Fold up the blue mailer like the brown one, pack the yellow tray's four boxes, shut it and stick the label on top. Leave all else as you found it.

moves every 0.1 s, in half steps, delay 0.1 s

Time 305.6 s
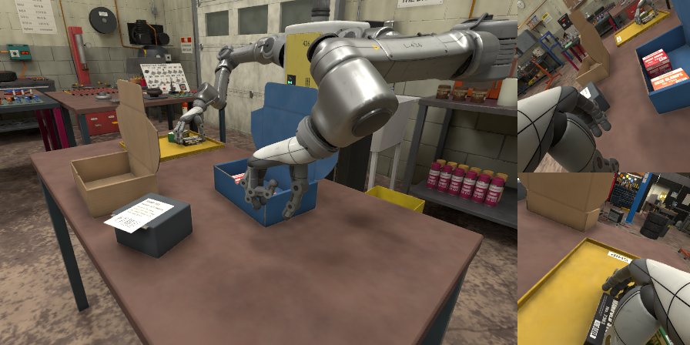C522 R428589560512595473420493440096t510495633i524607635m506608635r488608632e462507667 L505563364493600505584509446040t514477634i526422635m506421635r489457571e599499392

R501434502
R501420502
R501426502
R501452502
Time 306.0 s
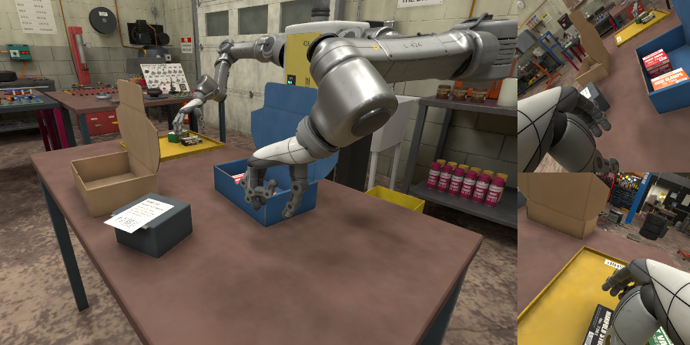C522 R428579560512595473420493440096t510495633i524607635m506608635r488608632e462498668 L505563364493600505584509446040t514477634i526422635m506421635r489457571e599499392

hold
hold
hold
R502498500
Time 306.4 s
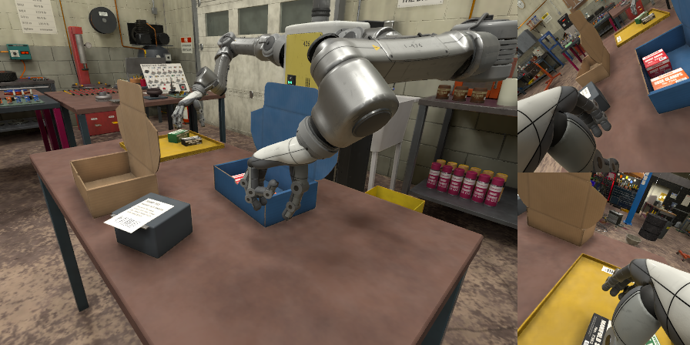C522 R428573560512595473420493440096t510495633i524607635m506608635r488608632e463493669 L505563364493600505584509446040t514477634i526422635m506421635r489457571e599499392

R502500500
R501516502
R501534502e491524496
R500552502
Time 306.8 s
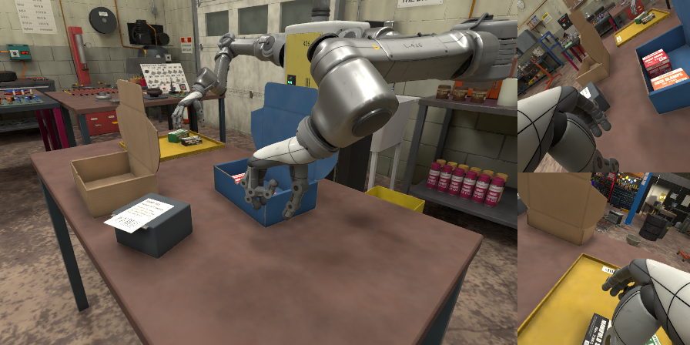C522 R428574560512595473420493440096t510495633i524607635m506608635r488608632e463494668 L505563364493600505584509446040t514477634i526422635m506421635r489457571e599499392

R500562500
R501560502
R501546502
R501524502
